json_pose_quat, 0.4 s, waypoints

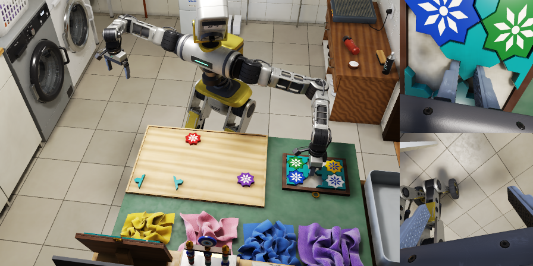R 280 -380 194, 0 0 -100, 0 -100 0, 110. L 189 619 29, 0 0 -100, -89 -46 0, 21. Base. Camera 1325 901 1413, -55 -42 -72, -58 81 -3
{"right": {"position": [0.280, -0.380, 0.194], "rotation": [0.000, -1.000, 0.001, 0.000], "gripper": 0.110}, "left": {"position": [0.189, 0.619, 0.029], "rotation": [0.000, -0.855, 0.519, 0.000], "gripper": 0.021}, "base": [0.000, 0.000, 0.000]}

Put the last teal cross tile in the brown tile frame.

{"left": {"gripper": 0.036}}
